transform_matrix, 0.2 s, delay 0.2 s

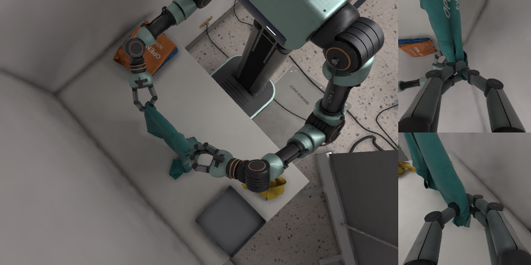R 528 -112 232, 47 71 -52, 87 -48 12, 0, tips 0 -7 147, 12 6 147, -12 6 148. L 516 150 400, 41 -72 -56, 91 27 31, 0, tips 0 3 145, 12 -6 148, -12 -7 145. Base. Camera 518 179 1322, -7 -8 -99, -74 67 0
right matrix: 0.164 0.868 0.470 0.528 0.509 -0.482 0.713 -0.112 0.845 0.123 -0.521 0.232; gripper: 0.000; thumb: 0.000 -0.007 0.147; index: 0.012 0.006 0.147; middle: -0.012 0.006 0.148
left matrix: 0.070 0.911 0.407 0.516 0.640 0.273 -0.719 0.150 -0.766 0.310 -0.563 0.400; gripper: 0.000; thumb: 0.000 0.003 0.145; index: 0.012 -0.006 0.148; middle: -0.012 -0.007 0.145
base: 0.000 0.000 0.000

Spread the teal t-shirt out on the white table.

right matrix: 0.165 0.868 0.469 0.529 0.509 -0.482 0.713 -0.112 0.845 0.121 -0.522 0.232; thumb: 0.000 0.025 0.126; index: 0.012 -0.017 0.135; middle: -0.012 -0.019 0.133
left matrix: 0.070 0.913 0.403 0.517 0.640 0.269 -0.720 0.150 -0.765 0.308 -0.565 0.399; thumb: 0.000 -0.024 0.126; index: 0.012 0.020 0.133; middle: -0.012 0.012 0.135
